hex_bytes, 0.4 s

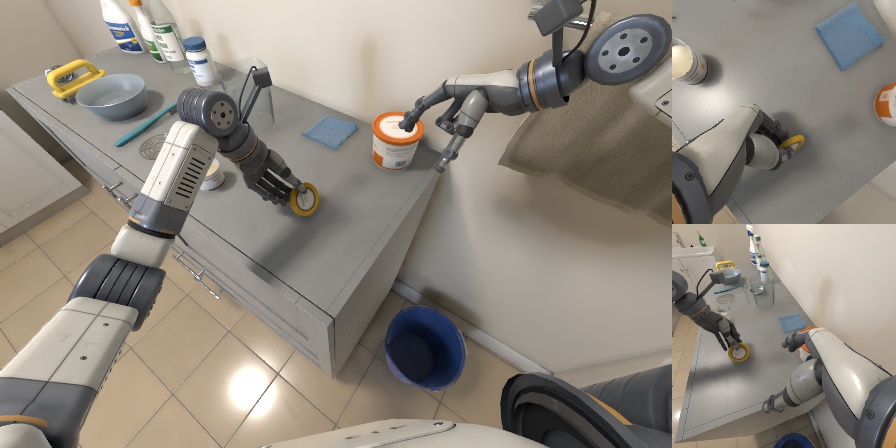R 139 275 353, -54 82 -20, -32 2 95, 90, tips 15 -6 124, 24 99 126, 6 99 125, -10 40 66, -21 39 59. L -76 412 381, 73 66 -19, 46 -67 -58, 0, tips 15 -38 124, 21 -53 126, 4 -52 125, -12 -51 122, -27 -49 110. Camera 467, 0 82 58, 100 0 0

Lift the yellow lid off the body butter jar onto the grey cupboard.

8008008008008008000F8800800800800800800800800800800800800800800800800800800800800800F3480E8C98378117688257FF7C48077F97A780D7FF7D3800
